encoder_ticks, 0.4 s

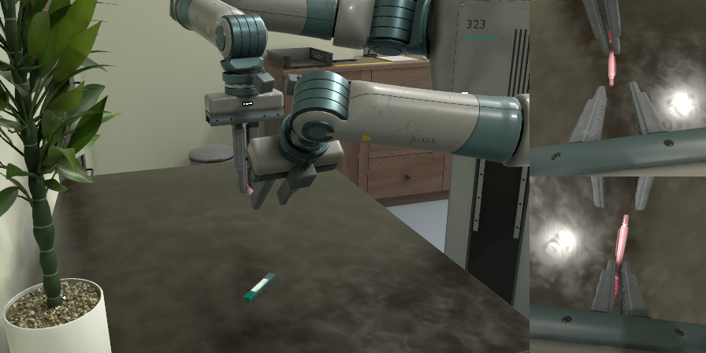R joints 113 66 -118 124 94 -80 8, 477 -367 82, 0 0 -100, 73 -68 0, 7. L joints 76 -8 -75 61 110 -77 -64, 537 -287 90, -44 -55 -71, -79 62 1, 36. Torso joints 570. Camera 1248 127 408, -81 -48 -32, -50 86 -3
3337,2802,710,3464,3118,1139,2143,7,2914,1960,1195,2745,3295,1174,1315,36,570

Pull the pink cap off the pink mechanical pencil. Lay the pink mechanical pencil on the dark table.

3339,2796,711,3475,3119,1143,2127,0,2908,1936,1196,2729,3295,1170,1301,36,570
